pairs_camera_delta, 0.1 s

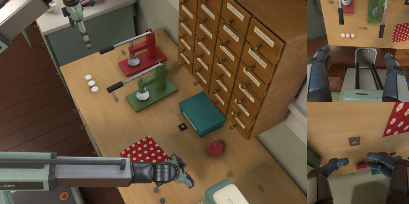R 122 268 1214, 40 18 90, -55 -74 39, 38, tips 0 -28 130, 12 27 131, -12 27 131. L -280 -266 1223, 5 60 80, 47 70 -54, 126, tips 0 75 145, 12 -74 147, -12 -74 147. Camera 1204, -5 -60 -80

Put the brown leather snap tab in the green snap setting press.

R: position x=+1 y=+4 z=+6 grip=+1 thumb thumb_x=+0 thumb_y=+0 thumb_z=+0 index index_x=+0 index_y=+0 index_z=+0 middle middle_x=+0 middle_y=+0 middle_z=+0 | L: position x=+0 y=+0 z=+0
